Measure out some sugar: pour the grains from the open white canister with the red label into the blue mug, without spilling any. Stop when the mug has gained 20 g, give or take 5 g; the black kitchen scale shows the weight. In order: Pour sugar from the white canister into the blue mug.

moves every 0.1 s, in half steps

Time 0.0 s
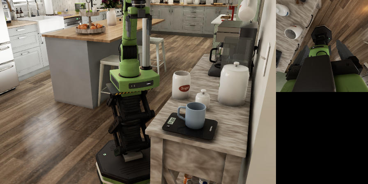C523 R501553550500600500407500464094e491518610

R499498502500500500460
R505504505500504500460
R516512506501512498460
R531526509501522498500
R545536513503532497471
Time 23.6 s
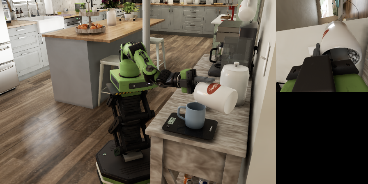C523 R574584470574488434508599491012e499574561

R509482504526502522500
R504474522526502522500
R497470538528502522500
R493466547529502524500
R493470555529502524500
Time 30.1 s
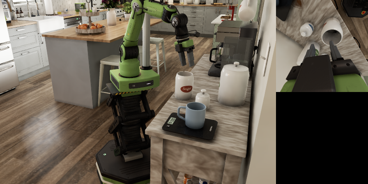C523 R566594560523597492447519583050e504521606

hold
hold
hold
hold
hold
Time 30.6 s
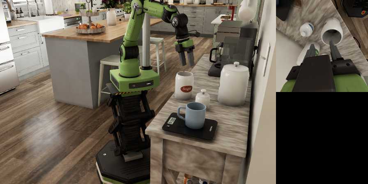C523 R566594560523597492447519583050e504521606

hold
hold
hold
hold
hold
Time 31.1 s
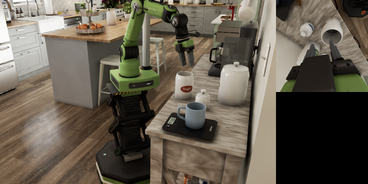C523 R566594560523597492447519583050e504521606

done
